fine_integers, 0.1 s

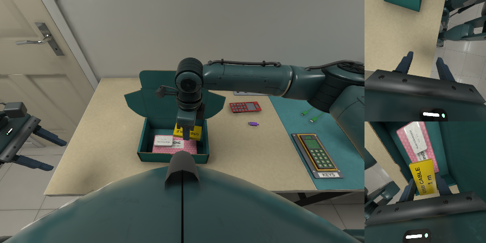R 396 -18 119, -2 -1 -100, 98 -18 -2, 49. L 285 341 163, -1 -41 -91, -100 2 0, 60. Base. Head 0 52. Camera 104 0 536, 61 0 -79, 0 -100 0
39570,-1808,11855,-24078,-20095,277,4911,28474,34073,16337,19686,-20019,4238,5987,0,0,0,7,9084

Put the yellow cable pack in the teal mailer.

40230,-1522,8669,-22769,-21676,182,4744,28469,34077,16334,19684,-20016,4241,5987,3,-3,0,19,9076
